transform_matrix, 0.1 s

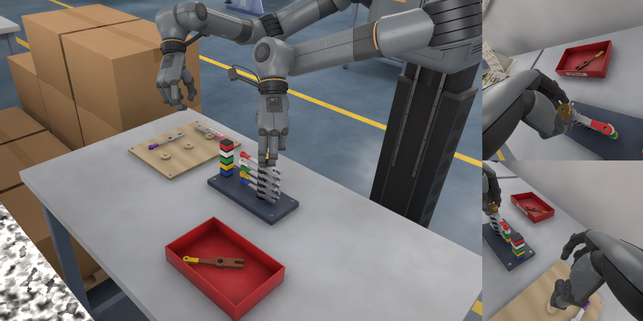R 637 -275 160, -22 24 -94, 86 50 -7, 22, tips 17 20 107, 26 73 109, 6 44 75, -13 40 67. L 603 -6 132, 1 -1 -100, -57 -82 0, 25, tips 16 -26 123, 25 -68 126, 6 -67 125, -13 -42 57. Base. Camera 1130 561 619, -53 -65 -55, -78 62 2
right matrix: -0.457 0.862 -0.220 0.637 0.830 0.502 0.244 -0.275 0.321 -0.071 -0.945 0.160; gripper: 0.022; thumb: 0.017 0.020 0.107; index: 0.026 0.073 0.109; middle: 0.006 0.044 0.075; ring: -0.013 0.040 0.067
left matrix: 0.823 -0.569 0.009 0.603 -0.569 -0.823 -0.010 -0.006 0.013 0.003 -1.000 0.132; gripper: 0.025; thumb: 0.016 -0.026 0.123; index: 0.025 -0.068 0.126; middle: 0.006 -0.067 0.125; ring: -0.013 -0.042 0.057
base: 0.000 0.000 0.000

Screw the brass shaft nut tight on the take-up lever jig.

right matrix: -0.457 0.862 -0.220 0.637 0.830 0.502 0.244 -0.275 0.320 -0.071 -0.945 0.161; middle: 0.006 0.043 0.074; ring: -0.013 0.040 0.066
left matrix: 0.912 -0.409 0.010 0.602 -0.409 -0.912 -0.008 -0.006 0.012 0.003 -1.000 0.132; gripper: 0.029; thumb: 0.016 -0.023 0.123; index: 0.025 -0.069 0.125; middle: 0.006 -0.069 0.125; ring: -0.013 -0.041 0.057
